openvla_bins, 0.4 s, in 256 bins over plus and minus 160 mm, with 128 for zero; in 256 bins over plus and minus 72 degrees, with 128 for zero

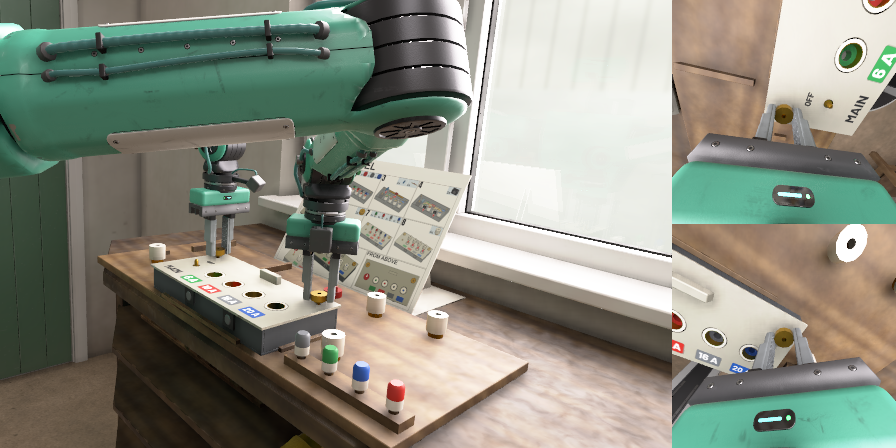R -27 109 818, -8 98 21, 99 10 -8, 27. L -235 49 1025, -8 98 20, -68 10 -73, 25. Base. Camera 1145, 8 -97 -21

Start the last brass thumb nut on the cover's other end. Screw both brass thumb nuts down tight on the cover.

128 128 128 125 174 138 0 128 128 128 124 173 138 0 128 128 128
